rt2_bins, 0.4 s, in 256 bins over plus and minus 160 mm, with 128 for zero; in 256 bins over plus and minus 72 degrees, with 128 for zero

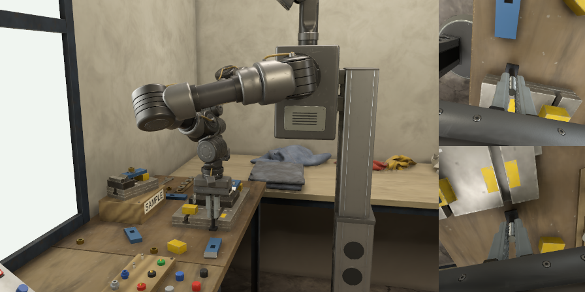R 417 -217 70, 0 0 -100, 100 1 0, 10. L 318 198 70, 0 0 -100, 100 -1 0, 10. Base. Camera -6 1362 542, 24 -95 -21, -97 -25 -1

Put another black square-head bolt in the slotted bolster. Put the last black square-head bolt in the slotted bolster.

0 128 138 127 128 128 128 255 128 118 128 128 128 128 255 128 128 128
